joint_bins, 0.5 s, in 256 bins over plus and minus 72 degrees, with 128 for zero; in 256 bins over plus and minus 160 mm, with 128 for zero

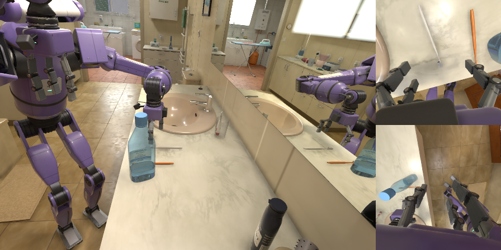R joints 151 75 -94 118 -56 89 133, 450 -99 1189, 0 0 -100, -88 -47 0, 60. L joints 51 71 -24 124 74 -99 93, 461 253 890, 0 0 -100, 61 -79 0, 127. Torso joints 426. Camera 1050 -301 1413, -50 71 -49, 78 62 9

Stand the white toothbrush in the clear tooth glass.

128 128 128 128 128 128 128 120 124 125 123 125 120 133 125 163 128
